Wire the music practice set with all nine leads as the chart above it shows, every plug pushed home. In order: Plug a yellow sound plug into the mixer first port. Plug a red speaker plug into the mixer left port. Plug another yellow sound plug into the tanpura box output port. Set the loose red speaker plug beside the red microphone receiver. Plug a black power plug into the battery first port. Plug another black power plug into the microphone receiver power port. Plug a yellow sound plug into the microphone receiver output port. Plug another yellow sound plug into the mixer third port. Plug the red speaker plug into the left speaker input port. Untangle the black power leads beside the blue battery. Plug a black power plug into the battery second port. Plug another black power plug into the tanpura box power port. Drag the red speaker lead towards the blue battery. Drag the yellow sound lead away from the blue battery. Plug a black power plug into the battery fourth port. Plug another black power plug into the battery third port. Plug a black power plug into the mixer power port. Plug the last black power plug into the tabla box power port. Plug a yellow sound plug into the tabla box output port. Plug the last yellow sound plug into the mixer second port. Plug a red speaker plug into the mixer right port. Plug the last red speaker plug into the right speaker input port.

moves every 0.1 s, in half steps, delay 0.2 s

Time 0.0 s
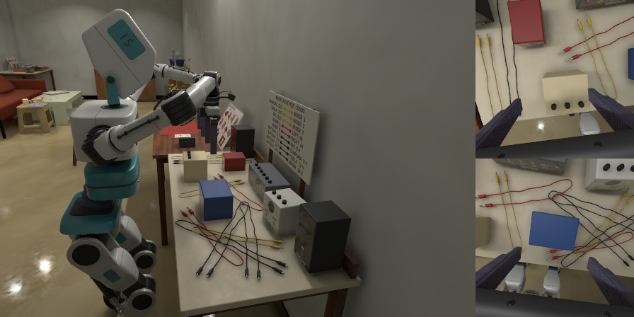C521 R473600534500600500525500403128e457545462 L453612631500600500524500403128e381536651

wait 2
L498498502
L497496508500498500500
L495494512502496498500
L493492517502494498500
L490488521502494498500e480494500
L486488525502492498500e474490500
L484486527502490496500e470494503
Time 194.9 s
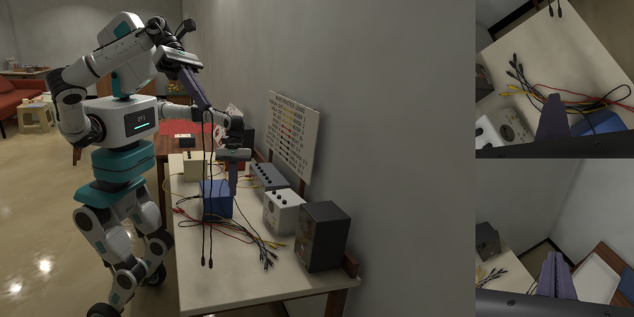C521 R480537432553564445442480421002e379532460 L498632495502594466402509518000e458575583

hold
hold
hold
hold
hold
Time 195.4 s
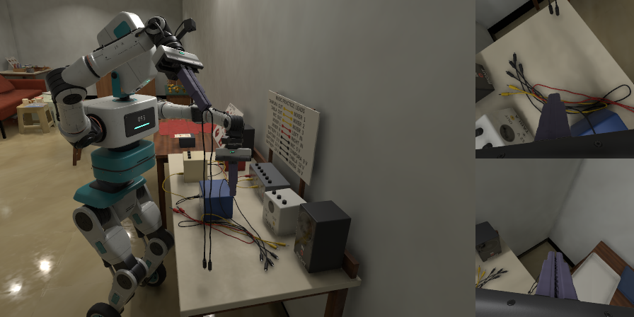C521 R480537432553564445442480421002e379532460 L498632495502594466402509518000e458575583

hold
hold
hold
hold
hold
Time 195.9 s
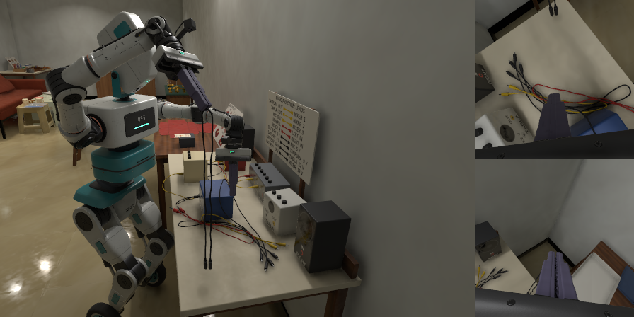C521 R480537432553564445442480421002e379532460 L498632495502594466402509518000e458575583

hold
hold
hold
hold
hold
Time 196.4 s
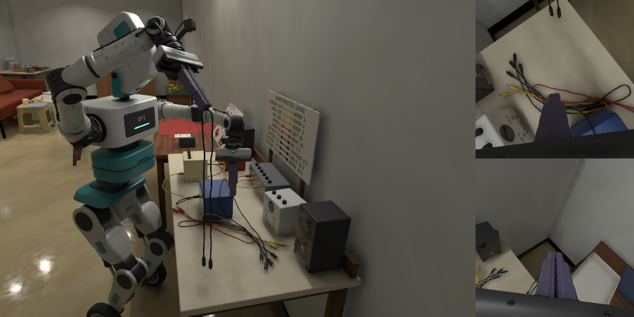C521 R480537432553564445442480421002e379532460 L498632495502594466402509518000e458575583

hold
hold
hold
hold
hold
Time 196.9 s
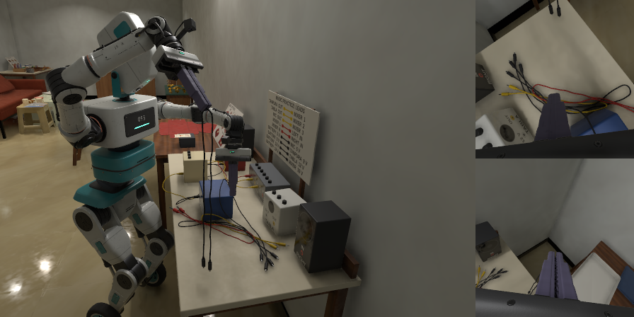C521 R480537432553564445442480421002e379532460 L498632495502594466402509518000e458575583

hold
hold
hold
hold
hold
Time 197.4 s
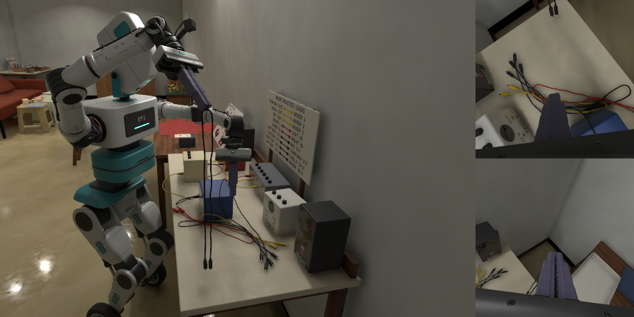C521 R480537432553564445442480421002e379532460 L498632495502594466402509518000e458575583

hold
hold
hold
hold
hold
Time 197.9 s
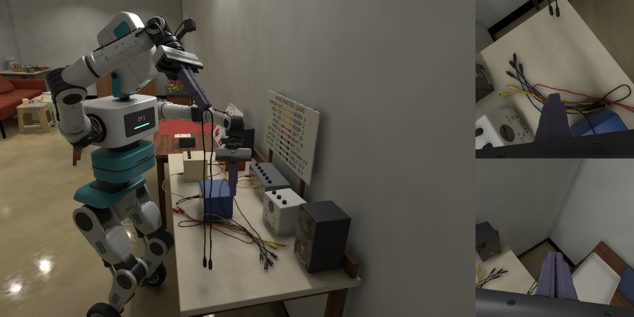C521 R480537432553564445442480421002e379532460 L498632495502594466402509518000e458575583

hold
hold
hold
hold
hold
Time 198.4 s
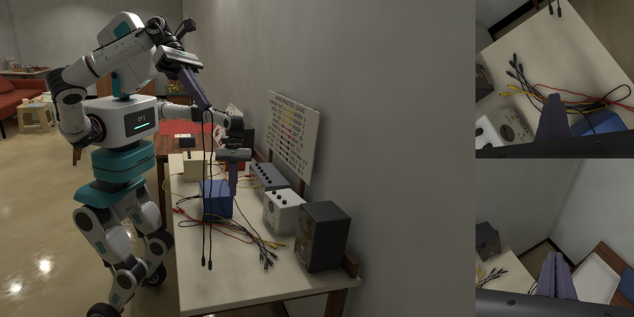C521 R480537432553564445442480421002e379532460 L498632495502594466402509518000e458575583

hold
hold
hold
hold
hold
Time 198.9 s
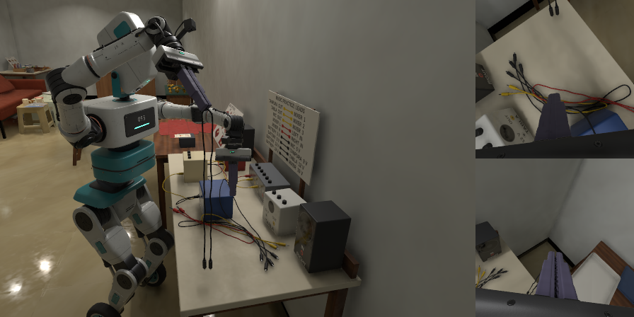C521 R480537432553564445442480421002e379532460 L498632495502594466402509518000e458575583

hold
hold
hold
hold
hold
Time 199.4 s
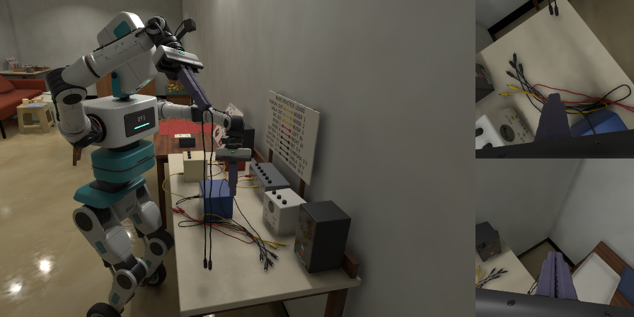C521 R480537432553564445442480421002e379532460 L498632495502594466402509518000e458575583

hold
hold
hold
hold
hold
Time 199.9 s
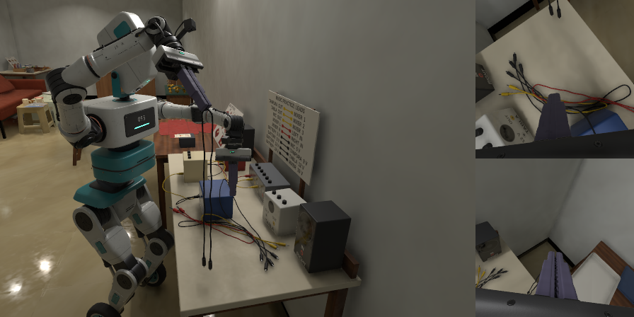C521 R480537432553564445442480421002e379532460 L498632495502594466402509518000e458575583

hold
hold
hold
hold
hold
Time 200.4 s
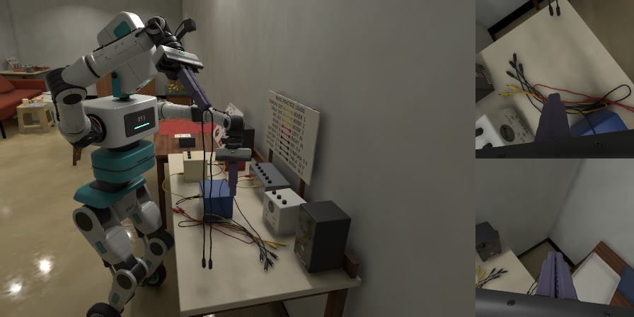C521 R480537432553564445442480421002e379532460 L498632495502594466402509518000e458575583

hold
hold
hold
hold
hold
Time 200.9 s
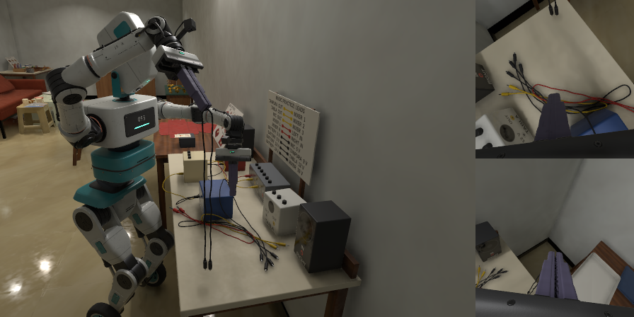C521 R480537432553564445442480421002e379532460 L498632495502594466402509518000e458575583

hold
hold
hold
hold
hold
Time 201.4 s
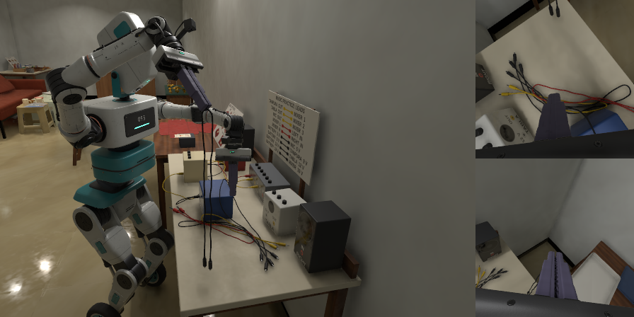C521 R480537432553564445442480421002e379532460 L498632495502594466402509518000e458575583

hold
hold
hold
hold
hold
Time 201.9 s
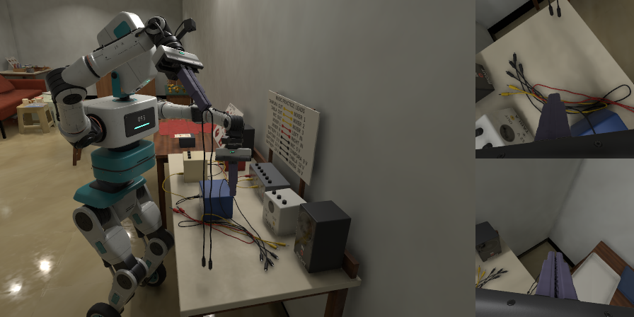C521 R480537432553564445442480421002e379532460 L498632495502594466402509518000e458575583

hold
hold
hold
hold
hold
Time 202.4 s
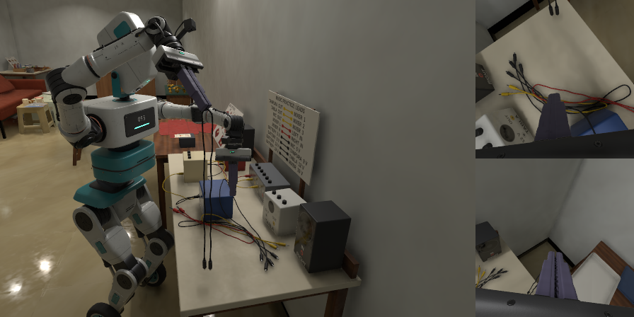C521 R480537432553564445442480421002e379532460 L498632495502594466402509518000e458575583

hold
hold
hold
hold
hold
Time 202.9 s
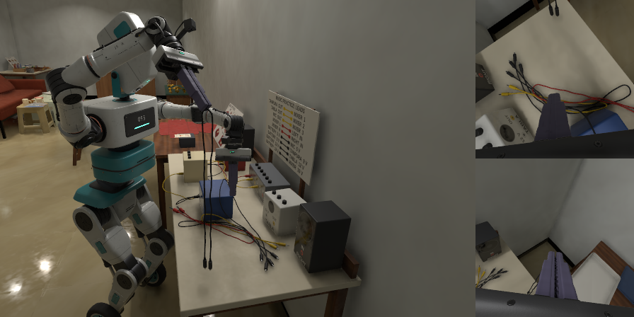C521 R480537432553564445442480421002e379532460 L498632495502594466402509518000e458575583

hold
hold
hold
hold
hold
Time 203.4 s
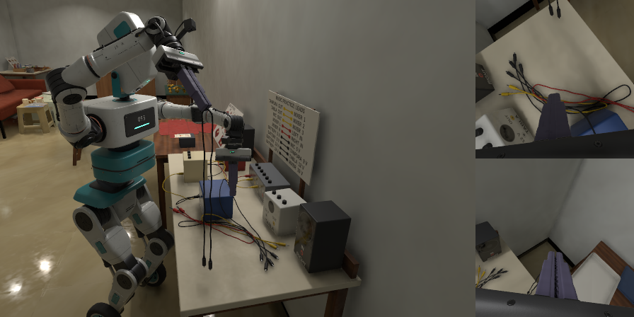C521 R480537432553564445442480421002e379532460 L498632495502594466402509518000e458575583

hold
hold
hold
hold
hold
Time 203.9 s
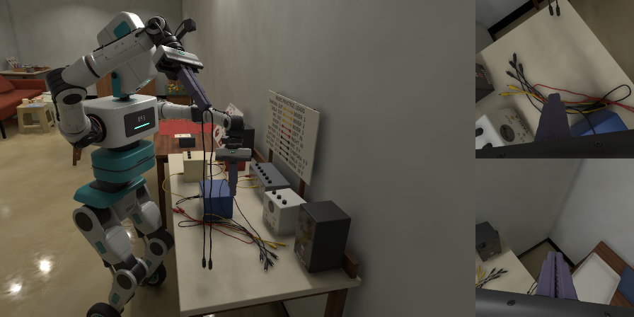C521 R480537432553564445442480421002e379532460 L498632495502594466402509518000e458575583

hold
hold
hold
hold
hold
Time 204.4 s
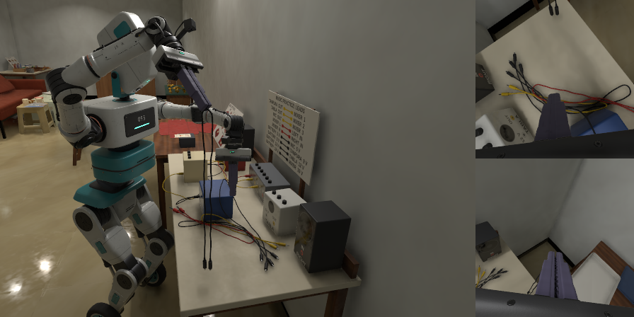C521 R480537432553564445442480421002e379532460 L498632495502594466402509518000e458575583

hold
hold
hold
hold
hold
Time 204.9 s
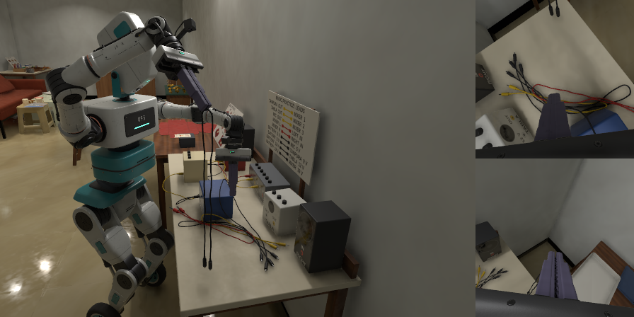C521 R480537432553564445442480421002e379532460 L498632495502594466402509518000e458575583

hold
R497512494504500504500 L491498517500490500523e523488536
R497524490509500507500 L481496536502480500500e538480569
R500530500509498509500 L473496559502470502500e542474587
R503534514507496507500 L464496569502464504500e534470591
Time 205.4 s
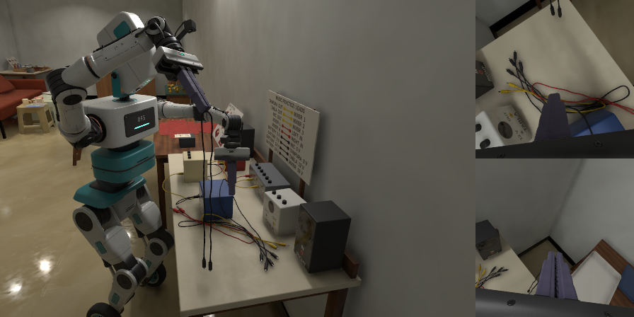C521 R479539431552567446442481421002e379532460 L496632498504594466401509512000e460574586

R506536526506496503500 L457496582502458504500
R509536533504494502500 L450494595503450506500
R511540537507494505500e502506498 L445492603503446506500
R509550535511492509500e506506497 L443492605503444506500
R510564539513492511500 L443492607503442508500
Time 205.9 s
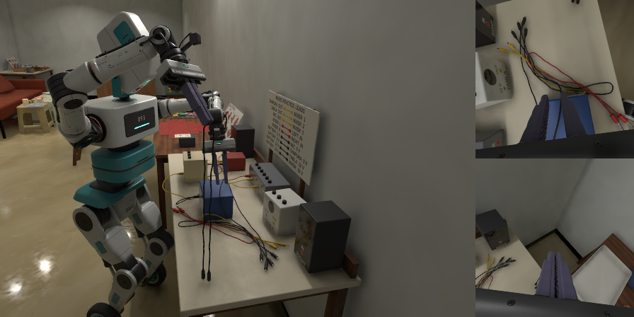C521 R481549436551572453446483417002e380535459 L485631520515595471404507473023e468566611

R515576553513490509500 L443492607503442508500e490466571
R520580570511488507500 L443494607503444508500e486468566
R523574580508486505500 L443492607503444508500e484472564
R526570586507486505500 L445492603501444506500e481476562
R526572588506488503500 L446494597501448506500e481480558
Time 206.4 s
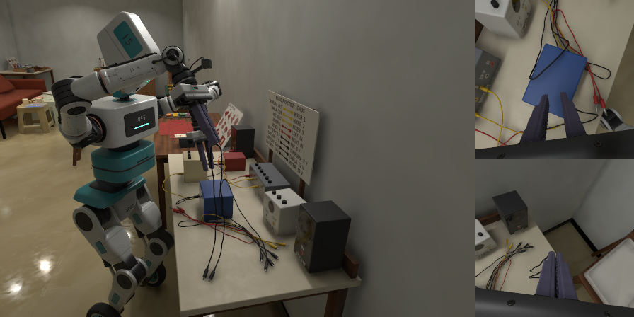C521 R485568451548580465455488411002e383538457 L469629549523596481431502428023e467556633

R526572588506488503500 L455496584501456506500
R526570586506486503500 L469496557502470504500
R526572584506486503500e535516515 L483496532502482502500
R525574582506486503500e536514519 L495498512
R525574582506486503500
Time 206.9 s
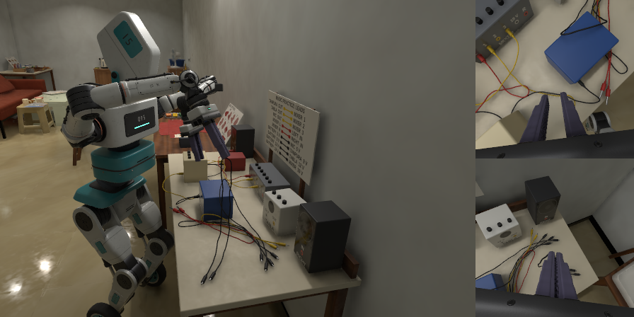C521 R492587475549584475467491406002e392542459 L458627570525596490464500407023e462551648

R525576582506486503500
R523578580506486503500
R523578578506486503500
R525578576504486502500e543528530
R525582574504486502500e541528532
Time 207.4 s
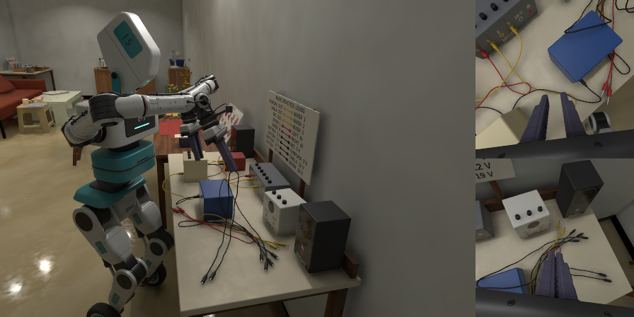C521 R500611500548587487481496402002e406550466 L458627571525596491466500406023e462551649

R523584574504486504500
R522586570504486504500
R522586568504484502500
R522586568504484502500
R522586566504486502500e536546545
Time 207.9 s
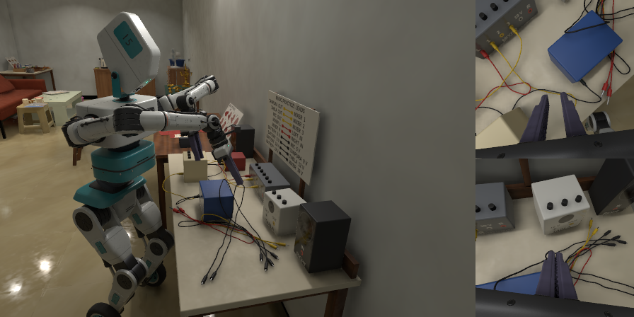C521 R506632518546589496493499400002e415558474 L458627571525596491466500406023e462551649

R522586566502486502500
R520582563502486502500
R517572553502488502500
R514558543502490502500
R511548537502492502500
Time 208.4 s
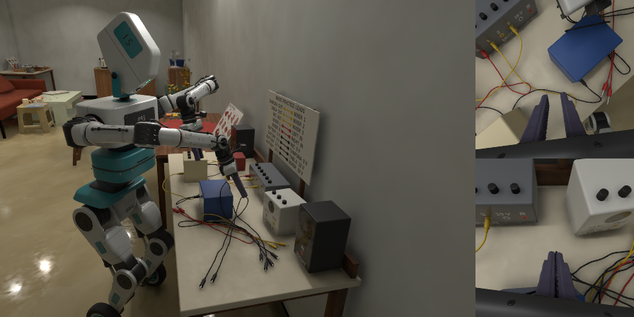C521 R512657537544590505507502400002e426576489 L458627571525596491466500406023e462551649

R511544535502492502500
R511544533502492502500
R508538527502494500500
R508526519500496500500
R505514512500498500500
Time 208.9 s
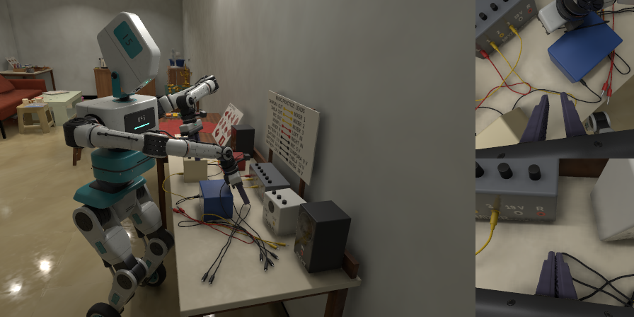C521 R515669546541591509514504401002e429585496 L458627571525596491466500406023e462551649

hold
hold
R500500498
hold
hold
hold
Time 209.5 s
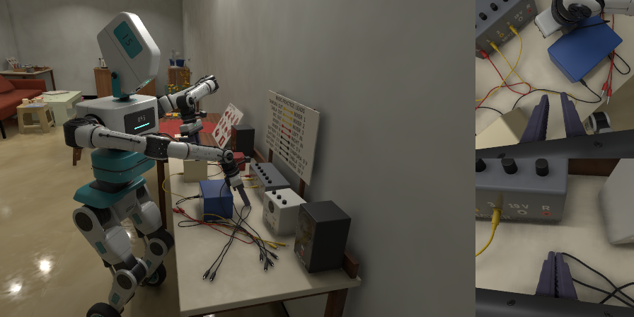C521 R516671548541591510516504401002e429588500 L458627571525596491466500406023e462551649

hold
R498502498
hold
R500500500
hold
R500500502500500500521
hold
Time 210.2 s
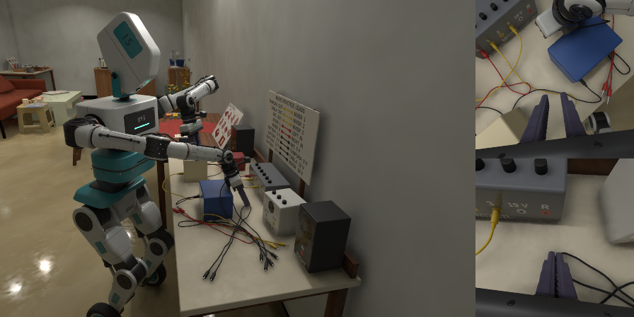C521 R515672548541591510516504401002e429588499 L458627571525596491466500406023e462551649

hold
hold
hold
hold
R500498498
R499478494500502500500e502478496
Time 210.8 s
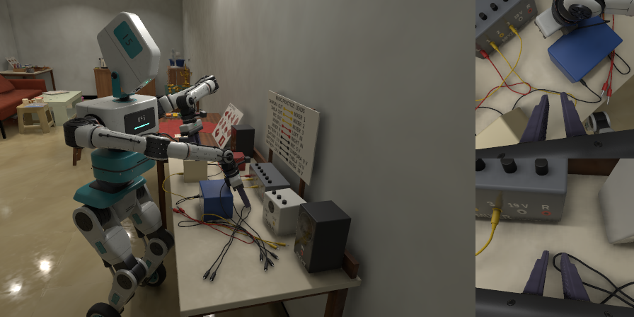C521 R515672548541591510516504401023e429588500 L458627571525596491466500406023e462551649

R497454486500506500500
R488436457500522502500
R479430426500540504500
R473434402499552506500e482438451
R468442390499558506500e478444452
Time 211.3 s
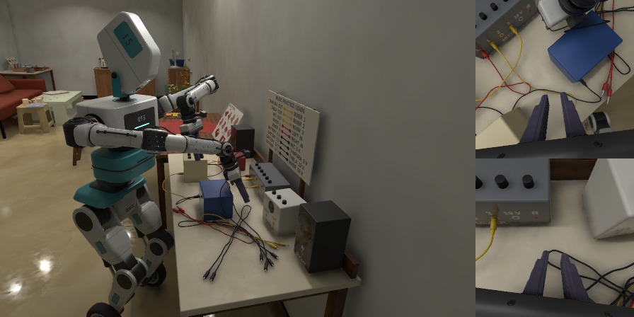C521 R514661541542591505504504400023e428581495 L458627571525596491466500406023e462551649

R466450385501560506500e476452452
R463456383501562506500e474458456
R461462381501564508500e475466462
R461468379503566508500e475476462
R459474379503566506500e477484464
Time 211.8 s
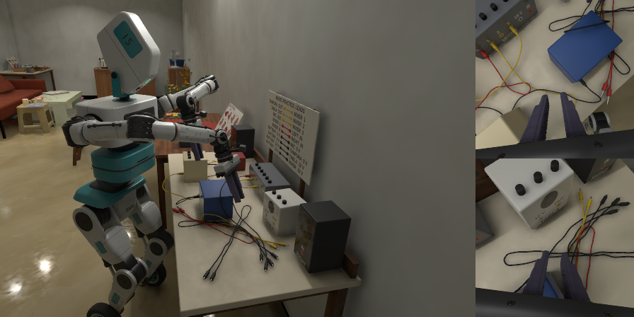C521 R504646511534593484450503413023e422567482 L458627571525596491466500406023e462551649

R459482379503566506500e477490466
R459490379503566506500e477496468
R459498381502566504500e481504470 L500500500
R457506381504566504500e483508471
R457514383504566504500
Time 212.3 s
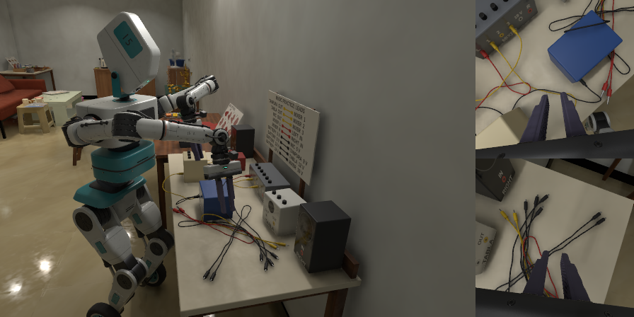C521 R493641478515595471409502459023e415563471 L458627571525596491466500406023e462551649

R460520385504566502500
R460526389504564502500
R465540397504558502500
R470552410504552500500
R479554442500534500500
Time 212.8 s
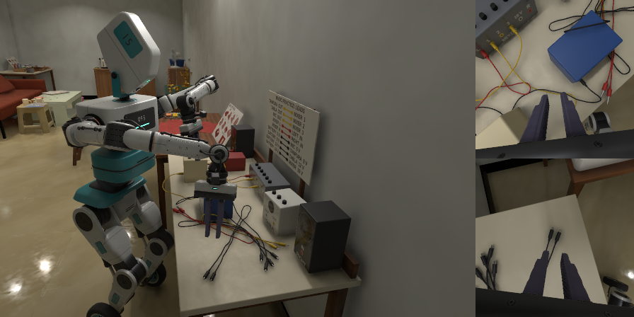C521 R482646447495596474402500521023e411568464 L458627571525596491466500406023e462551649

R492548475498514500500
R500528496e505508506
hold
hold
hold
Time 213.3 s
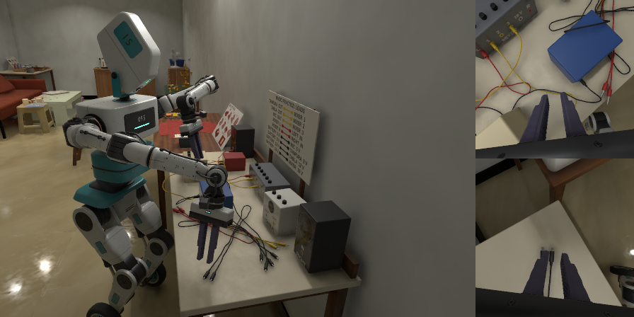C521 R478658436489597476409500541023e413578464 L458627571525596491466500406023e462551649

R502522504500494500500
R505544508500488500500
R505554508500490500500
R502552504500494500500
R500544502
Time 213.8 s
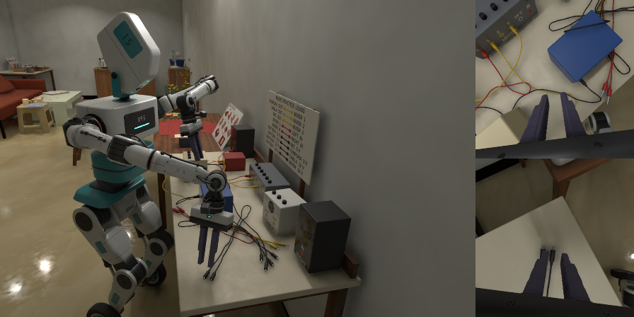C521 R478664437490596476407500536023e413579464 L458627571525596491466500406023e462551649

R500534500
R500518500
R498520500
hold
hold
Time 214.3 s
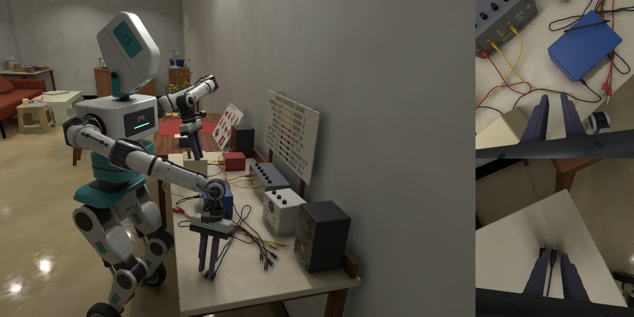C521 R479670437492596475406501535023e414584465 L457627571525596491466500406023e462551649

R498504502502500502500
R498484502
R498456500
R498436500
R498446500e496466496
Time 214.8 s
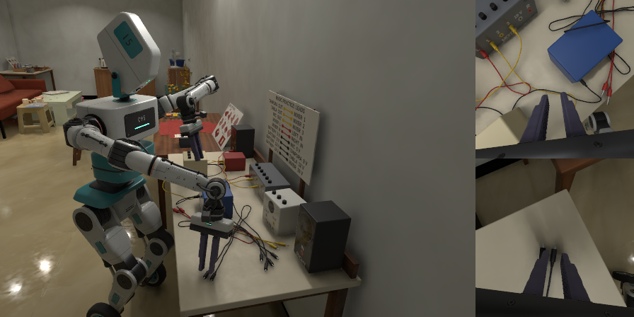C521 R479668438491597476406500534023e413583464 L458627571525597491466500406023e462551649

R500466500
R500484500
hold
hold
R508506495501498486500
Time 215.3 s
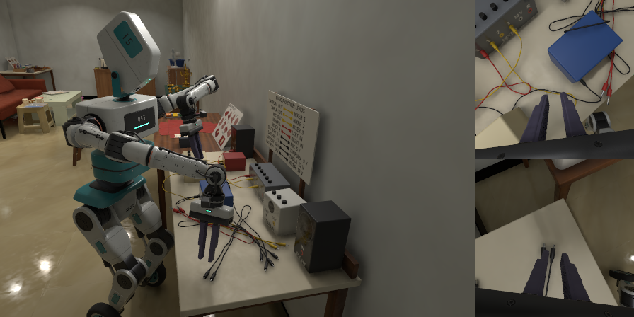C521 R479658438491597476406500535023e412577463 L458627571525596491466500406023e462551649

R515514493501496468500
R521522488502494450500
R527528488502492438500
R523528492503492444500e412508442
R518530496502494456500e443514465
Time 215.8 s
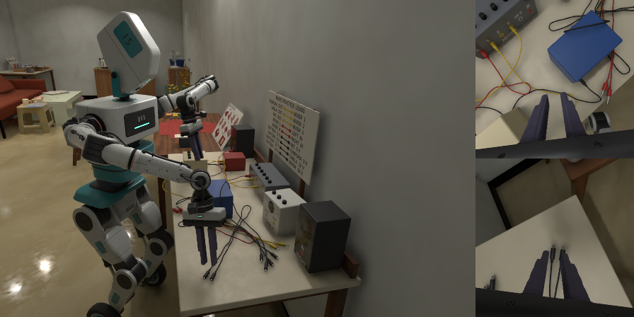C521 R482662435519595476409526531023e401575453 L458627571525596491466500406023e462551649

R512528499502496474500
R502528500
R494520503
R486512505
R480502506
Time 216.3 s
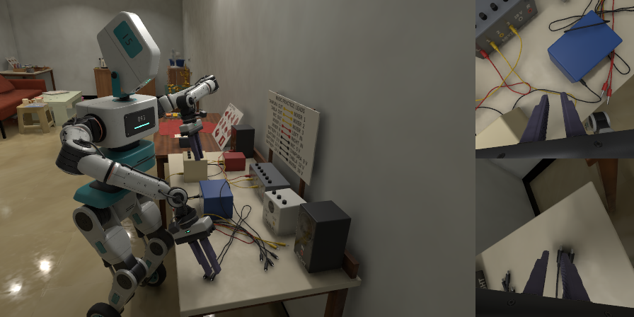C521 R485669435545587478418550528023e387578444 L458627571525596491466500406023e462551649

R476492506
R482480504499502516500
R492470501499504534500
R496474502498506548500
R494482505499508554500
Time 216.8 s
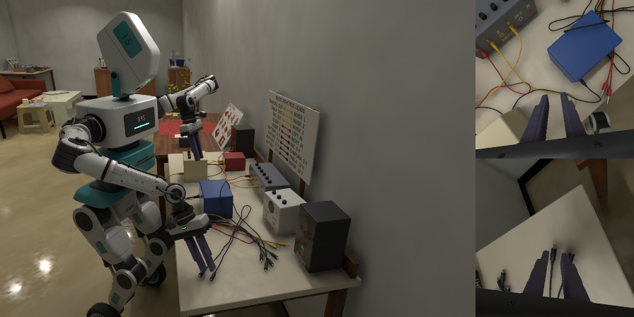C521 R481666436538590478415544529023e385577443 L457627571525596491466500406023e462551649

R493486507499506552500
R495488507498504542500
R494492505499504530500
R498496502
R500498500498502504500
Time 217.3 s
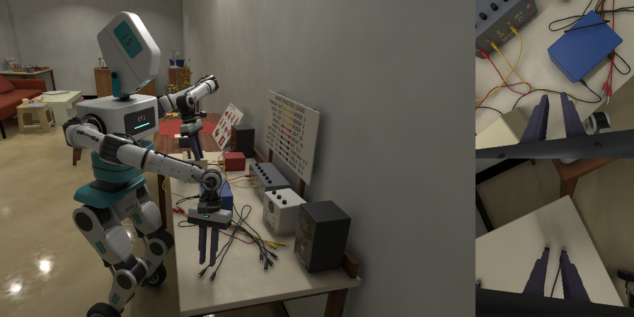C521 R479662437493597477406501534023e412579463 L458627571525596491466500406023e462551648

hold
hold
R490492501
R480484504e478470478
R480482506
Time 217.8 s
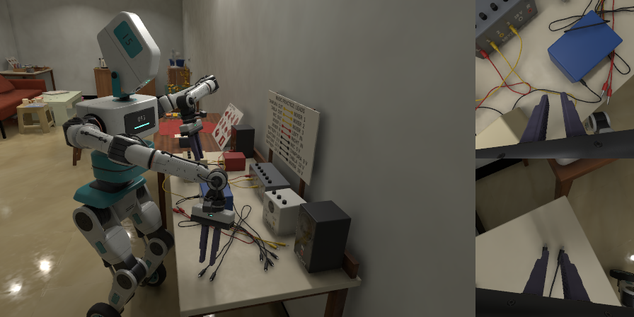C521 R479661438491597476406499535023e413580465 L458627571525596491466500406023e462551649

R485486507
R490492505
hold
hold
hold
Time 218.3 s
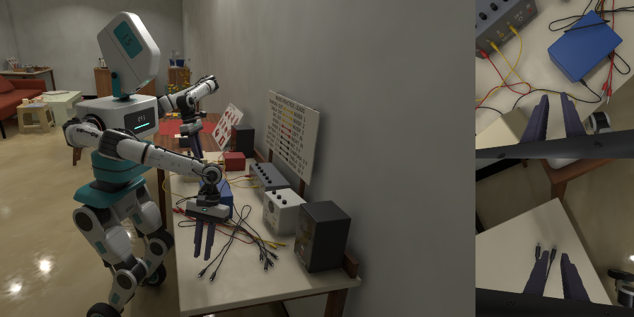C521 R475658439491597476406500535023e409574460 L458627571525596491466500406023e462551649

R502522500500512500500
R504544500500520500500
R502554500500516500500
R502552500500510498500
R502544500
R500534500
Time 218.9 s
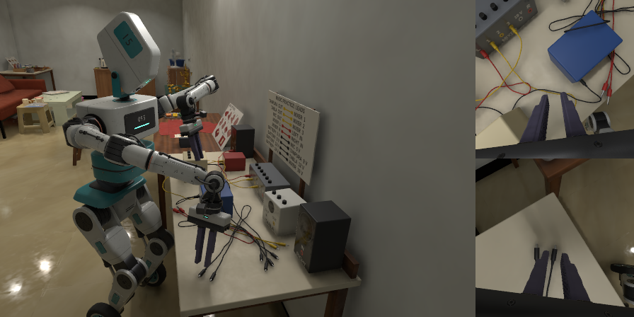C521 R476665439488597477410499544023e412580463 L458627571525596491466500406023e462551649

R500518500
hold
hold
R500500500500500500477 L514496517
R500496500 L531492535
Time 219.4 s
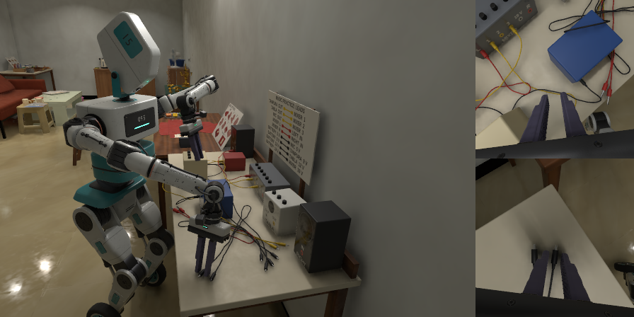C521 R476673439488597477411500546023e413584464 L458627571525596491466500406023e462551649

R500472504 L551488558
R505444508498496500500 L567484576
R510412519498488500500e492442495 L576480588e456532592
R515390533496482498500e490426497 L580480591e453530580
R520382542496478496500e488428501 L578480591e456532568
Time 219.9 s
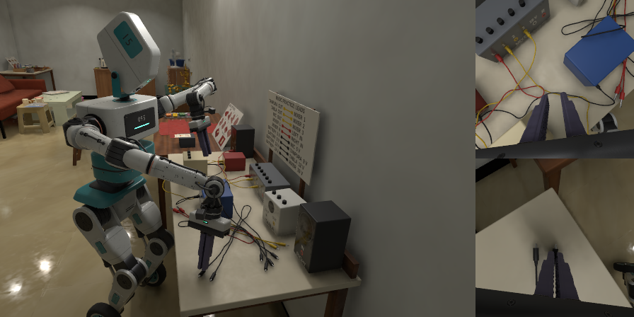C521 R476667440489597476411501545000e412580463 L468624583524597491465500406023e457557664

R522386548496474496500e491434507 L578480589e461530554
R525388550496470496500e493438513 L576482586e466524541
R527386554496470496500e496442520 L569484578
R527388558496470496500e494448523 L551486560
R528392562495468494500e496450524 L533490535
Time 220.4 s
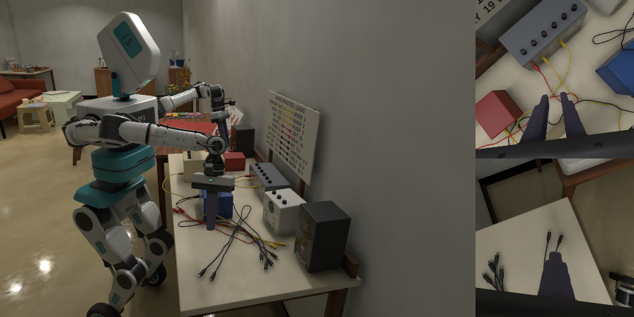C521 R482635451499596471403506523000e409561463 L490619607524597490465499406023e445565683

R526398570497466492500e496450526 L517496515
R527402578497466492500e497454530
R526410588497464490500e499458532
R525418596497462490500e499462532 L500500500
R525426604499462490500e501468534
